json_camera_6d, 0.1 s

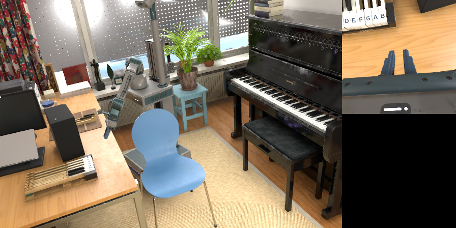R -408 138 1863, -38 89 26, -31 -39 87, 16. Base. Camera 1039, -12 -89 -44
{"arm": {"position": [-0.408, 0.138, 1.863], "rotation": [-0.871, -0.253, -0.421, -0.307, -0.390, 0.868], "gripper": 0.016}, "base": [0.000, 0.000, 0.000]}

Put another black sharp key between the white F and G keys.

{"arm": {"position": [-0.430, 0.123, 1.889], "rotation": [-0.874, -0.245, -0.419, -0.307, -0.390, 0.868], "gripper": 0.016}, "base": [0.000, 0.000, 0.000]}
